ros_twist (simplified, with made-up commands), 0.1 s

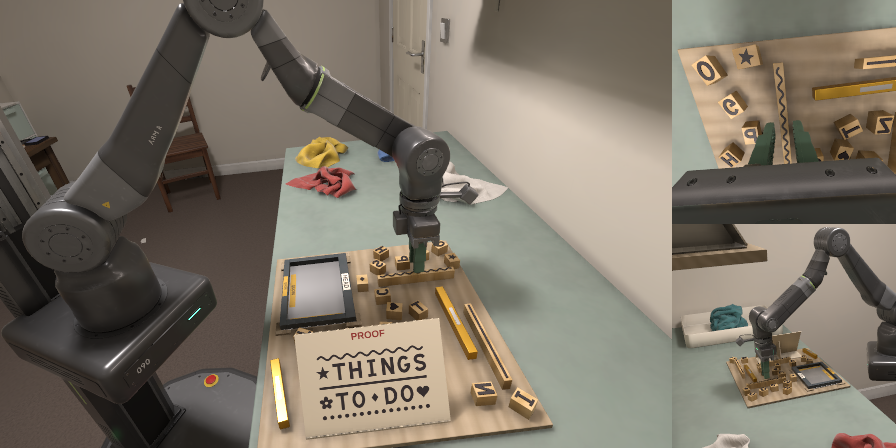R 565 283 60, 0 0 -100, 46 -89 0, 22. Base. Camera 681 -294 519, -38 76 -53, 92 39 -9

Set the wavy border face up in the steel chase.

twist: {linear: {x: 0.002, y: -0.005, z: -0.004}, angular: {x: 0.00, y: 0.00, z: 0.00}}
gripper: {position: 0.022}
cmd_vel: {linear: {x: 0.000, y: 0.000}, angular: {z: 0.00}}
